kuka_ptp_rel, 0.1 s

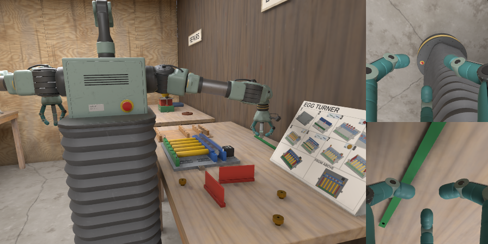R joints 117 113 -117 72 -131 100 28, 147 -768 39, 2 -4 -100, 12 99 -4, 36, tips 0 -26 133, 22 13 132, -22 13 132. L joints 88 68 -80 135 -125 119 -12, 340 301 164, 0 0 -100, 78 -63 0, 54, tips 0 35 147, 31 -18 147, -31 -18 147. Torso joints 409. Base. Camera -911 -65 387, 95 -23 -21, -24 -97 -2

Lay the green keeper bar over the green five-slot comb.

R: PTP_REL {A1 0.63, A2 -0.90, A3 -1.57, A4 -3.21, A5 1.25, A6 -0.86, A7 -1.50}
